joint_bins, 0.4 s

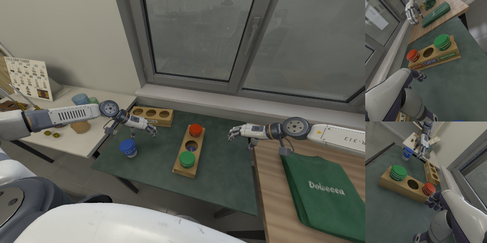R joints 100 53 -124 105 -50 28 125, 505 -149 895, 3 13 -99, 26 96 14, 73, tips 15 3 125, 21 91 126, 4 91 125, -13 91 122, -27 93 108. L joints 78 82 -101 108 113 -43 -56, 438 333 857, 0 0 -100, -42 91 0, 96, tips 15 12 123, 24 -106 124, 7 -107 125, -10 -40 66, -21 -39 60. Torso joints 685. Base. Camera 126 22 1396, 65 19 -74, 28 -96 0

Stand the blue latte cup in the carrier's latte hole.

128 128 128 128 128 128 128 193 128 128 128 128 128 128 128 128 128 128 128 128 128 128 128 117 161 129 122 156 121 81 255 128 128 128 128 128 128 128 128 128 128 128 128 128 128 128 128 128 128 128
